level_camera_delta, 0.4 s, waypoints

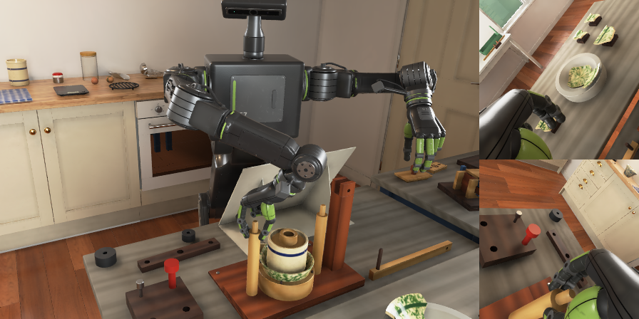R 52 523 841, -2 100 -1, -90 -1 44, 20, tips 17 31 124, 24 64 125, 6 66 125, -10 43 55, -22 42 51. L 447 385 974, 0 100 0, -5 0 100, 54, tips 15 -12 124, 24 -81 126, 6 -82 125, -10 -40 66, -22 -39 60. Base. Camera 1483, 1 37 93, 100 -3 0

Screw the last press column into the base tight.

R502502502500602498485t500518494i497487496m500489496r500500500l500500500 L500500501500500500499t500500500i500500500r500500500l500500500 B500500500
